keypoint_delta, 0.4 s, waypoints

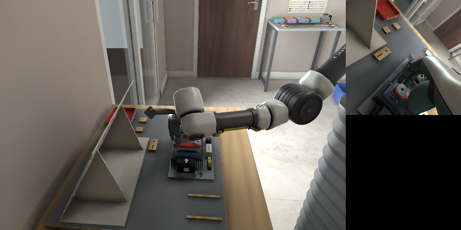R -1 513 681, 0 100 0, -20 0 98, 23, tips 15 28 124, 24 65 125, 6 66 125, -10 40 66, -22 39 59. Base. Camera 1466, -1 52 85, 100 2 0

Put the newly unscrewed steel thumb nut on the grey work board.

R500501501500500504501500495t501501500m500501500r500500500l500500499 B500500500
